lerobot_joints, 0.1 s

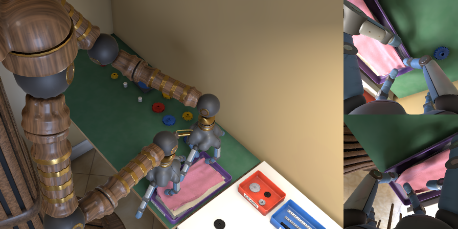R joints -58 -22 33 107 14 -87 84, 398 -178 835, -1 5 -100, 54 -84 -5, 28, tips 0 -24 179, 146 0 158, 0 24 179, -144 0 159. L joints -3 31 -55 60 28 -79 -12, 598 -112 836, -2 -5 -100, -49 87 -3, 28, tips 0 24 179, 146 0 158, 0 -24 179, -142 0 161. Torso joints 623. Base. Camera 21 -1018 2297, 29 59 -75, 91 -41 3
{"right_j1.pos": -58.0, "right_j2.pos": -22.0, "right_j3.pos": 32.9, "right_j4.pos": 106.8, "right_j5.pos": 14.5, "right_j6.pos": -87.4, "right_j7.pos": 83.9, "right_grip.pos": 14, "right_thumb_x.pos": 0.0, "right_thumb_y.pos": -24.0, "right_thumb_z.pos": 178.6, "right_index_x.pos": 146.0, "right_index_y.pos": -0.1, "right_index_z.pos": 157.5, "right_middle_x.pos": 0.3, "right_middle_y.pos": 23.5, "right_middle_z.pos": 179.0, "right_ring_x.pos": -144.1, "right_ring_y.pos": 0.0, "right_ring_z.pos": 159.2, "left_j1.pos": -3.0, "left_j2.pos": 30.7, "left_j3.pos": -55.1, "left_j4.pos": 60.2, "left_j5.pos": 27.8, "left_j6.pos": -78.6, "left_j7.pos": -11.8, "left_grip.pos": 14, "left_thumb_x.pos": 0.0, "left_thumb_y.pos": 23.9, "left_thumb_z.pos": 178.9, "left_index_x.pos": 146.0, "left_index_y.pos": 0.0, "left_index_z.pos": 157.6, "left_middle_x.pos": -0.3, "left_middle_y.pos": -24.0, "left_middle_z.pos": 179.0, "left_ring_x.pos": -142.4, "left_ring_y.pos": 0.1, "left_ring_z.pos": 160.8, "t1.pos": 623.1, "forward.pos": 0.0, "left.pos": 0.0, "turn_left.pos": 0.0}

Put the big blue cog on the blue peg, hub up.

{"right_j1.pos": -57.9, "right_j2.pos": -22.0, "right_j3.pos": 32.8, "right_j4.pos": 107.0, "right_j5.pos": 14.5, "right_j6.pos": -87.5, "right_j7.pos": 83.9, "right_grip.pos": 14, "right_thumb_x.pos": 0.0, "right_thumb_y.pos": -24.1, "right_thumb_z.pos": 179.0, "right_index_x.pos": 145.8, "right_index_y.pos": -0.1, "right_index_z.pos": 157.6, "right_middle_x.pos": 0.3, "right_middle_y.pos": 23.9, "right_middle_z.pos": 179.2, "right_ring_x.pos": -145.7, "right_ring_y.pos": 0.0, "right_ring_z.pos": 157.4, "left_j1.pos": -2.9, "left_j2.pos": 30.6, "left_j3.pos": -55.1, "left_j4.pos": 60.5, "left_j5.pos": 27.7, "left_j6.pos": -78.8, "left_j7.pos": -11.7, "left_grip.pos": 15, "left_thumb_x.pos": 0.0, "left_thumb_y.pos": 24.0, "left_thumb_z.pos": 178.9, "left_index_x.pos": 145.5, "left_index_y.pos": 0.0, "left_index_z.pos": 158.0, "left_middle_x.pos": -0.3, "left_middle_y.pos": -23.8, "left_middle_z.pos": 179.4, "left_ring_x.pos": -146.9, "left_ring_y.pos": 0.1, "left_ring_z.pos": 156.4, "t1.pos": 623.1, "forward.pos": 0.0, "left.pos": 0.0, "turn_left.pos": 0.0}
